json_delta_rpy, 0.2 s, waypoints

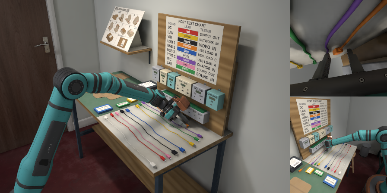R 931 -190 21, 36 -74 -58, 92 38 9, 40. Base. Camera -30 -951 781, 58 68 -44, 76 -65 -1

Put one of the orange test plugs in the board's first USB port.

{"arm": {"position": {"x": 0.1, "y": 0.4, "z": -1.4}, "rotation": {"roll": 0.0, "pitch": 0.0, "yaw": 0.3}}, "base": {"forward": -0.1, "left": 0.0, "turn_left": 0.0}}
